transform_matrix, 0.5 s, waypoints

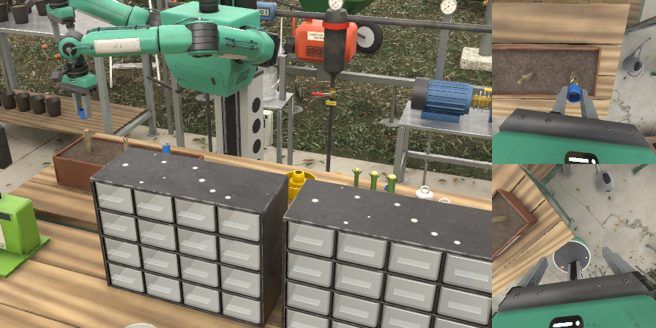R 507 -275 359, -1 0 -100, -26 -96 0, 110. L 690 -13 225, 0 1 -100, 3 -100 -1, 26. Base. Camera 1763 1314 909, -73 -50 -47, -55 83 -2
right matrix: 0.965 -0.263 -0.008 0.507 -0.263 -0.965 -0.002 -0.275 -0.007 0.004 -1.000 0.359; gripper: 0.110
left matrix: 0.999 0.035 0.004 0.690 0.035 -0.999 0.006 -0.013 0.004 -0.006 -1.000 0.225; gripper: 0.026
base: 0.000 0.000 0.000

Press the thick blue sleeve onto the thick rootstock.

right matrix: 0.965 -0.263 -0.008 0.507 -0.263 -0.965 -0.003 -0.275 -0.007 0.005 -1.000 0.359
left matrix: 0.999 0.035 0.003 0.690 0.035 -0.999 0.005 -0.014 0.003 -0.005 -1.000 0.181; gripper: 0.000
